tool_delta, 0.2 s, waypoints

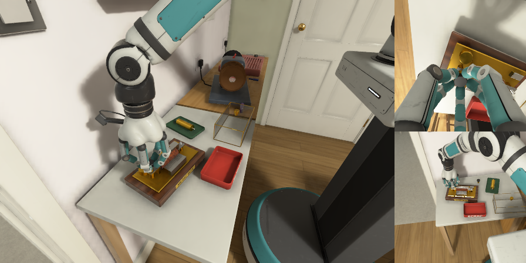R -119 349 344, 0 100 0, 90 0 43, 22, tips 0 -18 147, 18 -6 147, 11 15 147, -11 16 147, -18 -5 147. Camera 443, 1 59 81, 100 -2 0

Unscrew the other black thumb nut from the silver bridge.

R499501500501500500484t500501499i498501499m498498500r501499499l502500499
